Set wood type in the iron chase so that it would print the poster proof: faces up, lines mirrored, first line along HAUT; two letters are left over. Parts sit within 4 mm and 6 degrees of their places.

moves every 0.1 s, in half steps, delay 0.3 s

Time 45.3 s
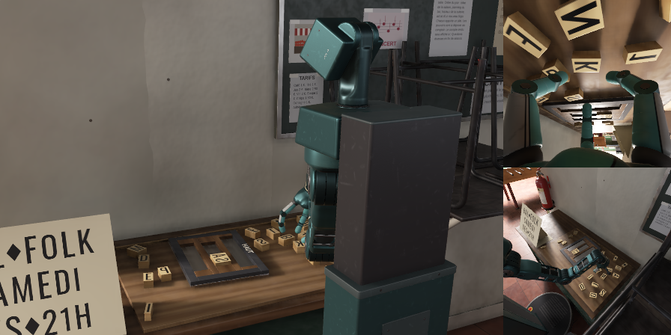C517 R534675658465593493471482406068t500457653i536521653m463521652e546656592

R499526502
R500534500
R502532501
R502524501
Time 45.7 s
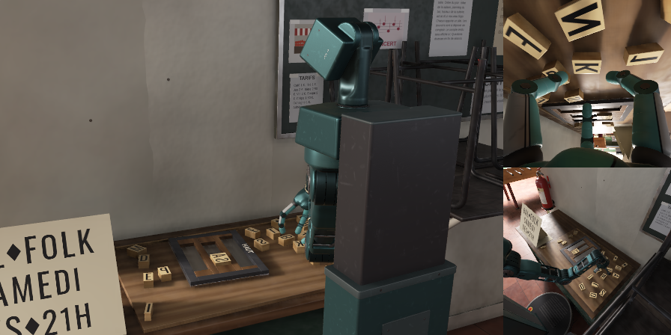C517 R534677658465593493471483406068t500457653i536521653m463521652e546656591

R500518500t500503500i497498500m502499500
Rt500509500i492495500m507496500
R500502500t500512500i490494500m510494500
R500500500t500503500i496498499m503498500
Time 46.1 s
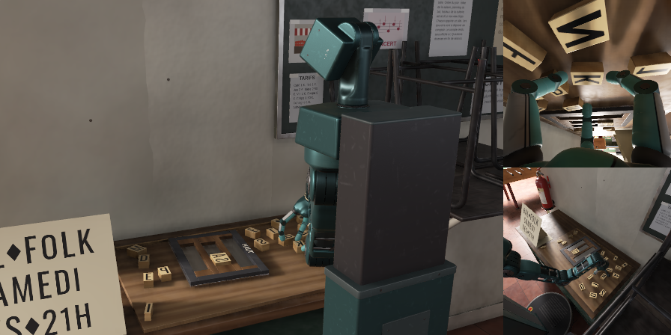C517 R535682659465593493471482406068t500457653i536521653m463521652e546658589

Rt500503499i495497498m504498499
hold
Rt500506499i493496499m505497499
Rt500506499
